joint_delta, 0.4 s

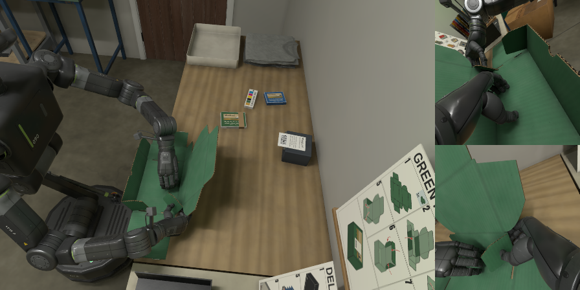R joints 30 20 -8 85 67 -68 32, 558 -134 851, -11 87 -48, 98 1 -21, 24, tips 14 26 124, 21 65 125, 4 65 125, -13 65 122, -27 66 109. L joints 55 21 -56 88 71 -70 -30, 483 -1 818, 1 0 -100, -18 98 0, 57, tips 15 -11 125, 21 -84 126, 4 -82 125, -12 -83 122, -27 -85 109. Torso joints 264. Base. Camera 701 -601 1822, -2 62 -78, 100 9 4

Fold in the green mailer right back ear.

R505482497486501514501490t501508499i500494499m500495499r500495500l500496500 L490501497494499508491501t499499500i501499500m500498501r500500500l500500500 B500500500
